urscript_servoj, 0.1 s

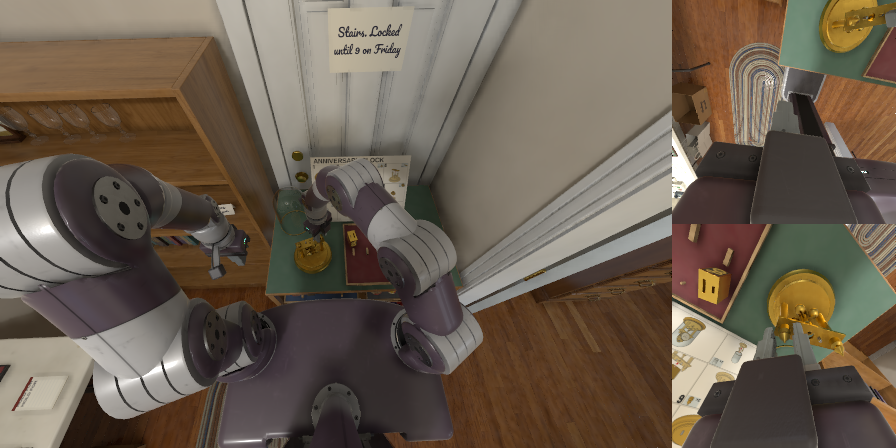R joints -32 44 31 73 -1 33 166, 447 33 152, 0 0 -100, -73 68 0, 27. L joints 18 -11 28 131 2 31 -19, 280 240 325, 1 0 -100, 0 -100 0, 0. Torso joints 918. Base. Camera 20 -22 902, 54 -1 -84, -3 -100 -1
servoj([-0.5560, 0.7656, 0.5337, 1.2741, -0.0234, 0.5695, 2.8925]) # right
rq_move(183) # right
servoj([0.3107, -0.1913, 0.4965, 2.2873, 0.0312, 0.5430, -0.3378]) # left
rq_move(255) # left
set_torso([0.918])
set_base([0.000, 0.000, 0.0000])

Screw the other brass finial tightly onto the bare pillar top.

servoj([-0.5561, 0.7663, 0.5332, 1.2733, -0.0228, 0.5700, 2.8907]) # right
rq_move(167) # right
servoj([0.3121, -0.1915, 0.4965, 2.2874, 0.0318, 0.5429, -0.3397]) # left
set_base([0.000, 0.000, 0.0002])
